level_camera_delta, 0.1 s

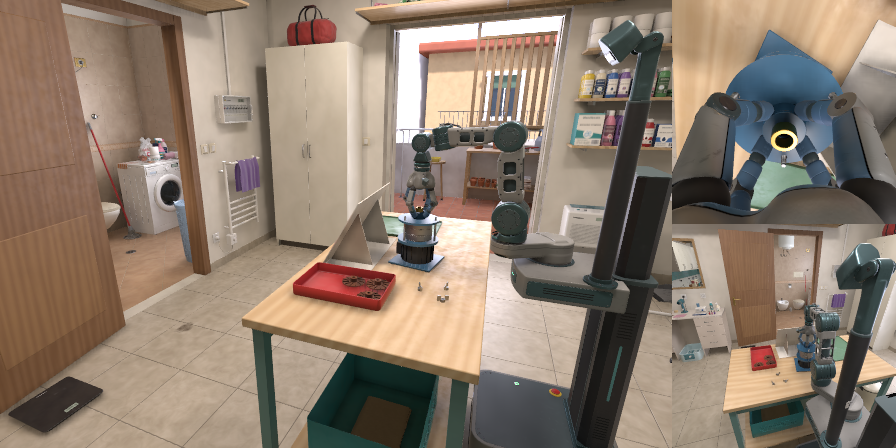R 315 381 1383, 0 100 0, -66 0 75, 41, tips 0 -29 157, 30 0 157, 0 31 157, -31 0 157. Base. Camera 585, 0 29 96, 100 1 0

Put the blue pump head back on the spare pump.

R500500500500500500499t500498500i502500500m500502500r498500500 B500500500
